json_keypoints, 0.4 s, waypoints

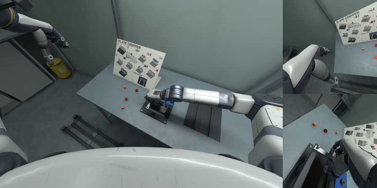R 458 -61 60, 11 5 -99, 50 86 10, 9, tips 18 30 107, 19 62 108, 6 45 63, -10 42 56, -22 42 51. L 472 337 413, 0 0 -100, -100 0 0, 96, tips 15 12 123, 21 -106 124, 4 -106 125, -13 -107 122, -28 -104 102. Camera 122 1 627, 58 1 -82, 1 -100 0
{"right": {"points": [444.9, -67.4, 179.2, 450.8, -73.2, 58.7, 465.3, -48.5, 61.6], "thumb": [18.3, 30.0, 106.6], "index": [19.2, 62.4, 108.4], "middle": [6.2, 45.1, 62.9], "ring": [-10.4, 42.5, 56.0], "little": [-22.2, 42.1, 51.0]}, "left": {"points": [472.3, 336.7, 532.8, 414.3, 336.6, 412.8, 530.3, 336.8, 412.8], "thumb": [15.0, 12.0, 123.1], "index": [21.1, -105.7, 124.2], "middle": [4.0, -106.2, 125.3], "ring": [-12.6, -106.9, 121.5], "little": [-28.1, -104.4, 102.2]}}

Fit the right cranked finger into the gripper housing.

{"right": {"points": [444.8, -67.4, 185.2, 450.1, -74.6, 64.5, 466.1, -47.1, 67.8], "thumb": [17.3, 28.3, 106.8], "index": [17.2, 66.4, 107.4], "middle": [6.2, 44.4, 73.0], "ring": [-10.3, 40.8, 60.9], "little": [-21.9, 40.7, 56.7]}, "left": {"points": [472.3, 337.2, 533.3, 414.2, 337.0, 413.3, 530.2, 337.2, 413.3]}}
